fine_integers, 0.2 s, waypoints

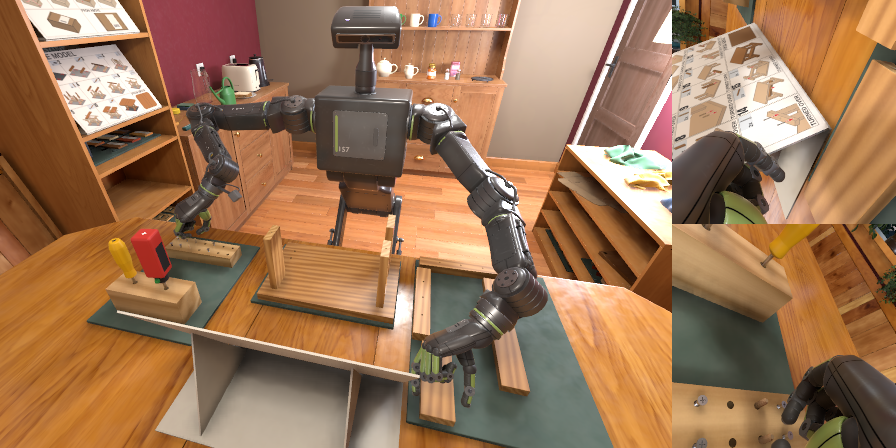R 405 -431 839, 1 -20 -98, 83 -55 12, 5, tips 18 32 106, 18 61 108, 6 43 74, -10 40 66, -21 39 60. L 715 265 838, 63 1 -77, -1 100 0, 46, tips 15 -5 125, 15 -88 125, 6 -43 74, -10 -41 66, -21 -39 59. Base. Camera 1055 164 1397, -81 -20 -56, -24 97 0
40475,-43078,83852,26149,13868,-1301,494,1763,3225,10610,1839,6129,10795,576,4308,7430,-996,4006,6633,-2144,3897,5953,71460,26540,83754,-82,24544,92,4569,1509,-482,12462,1526,-8794,12530,621,-4309,7376,-992,-4053,6572,-2090,-3943,5948,0,0,0

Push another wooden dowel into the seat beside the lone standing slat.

40484,-43083,83721,26148,13875,-1307,524,1757,3267,10639,1829,6147,10802,567,4309,7441,-998,4008,6641,-2103,3895,5878,71487,26496,83789,-75,24549,91,4545,1507,-485,12463,1529,-8813,12530,623,-4325,7347,-994,-4044,6529,-2135,-3943,5889,-10,-3,-2
